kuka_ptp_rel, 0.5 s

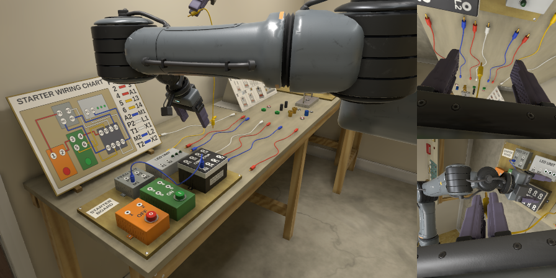R joints 120 38 -100 79 -54 53 -46, 575 -92 1321, 0 76 -65, 42 -59 -69, 10. L joints 87 20 -94 82 -58 11 65, 541 -38 1000, 0 -50 -87, 100 0 0, 75. Torso joints 615. Base. Camera -19 642 1353, 54 -72 -43, -80 -60 0

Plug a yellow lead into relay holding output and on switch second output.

R: GRIP(0.3)
L: PTP_REL {A1 -2.71, A2 -9.67, A3 -1.04, A4 -8.74, A5 1.64, A6 -1.71, A7 0.18}
L: GRIP(26.9)
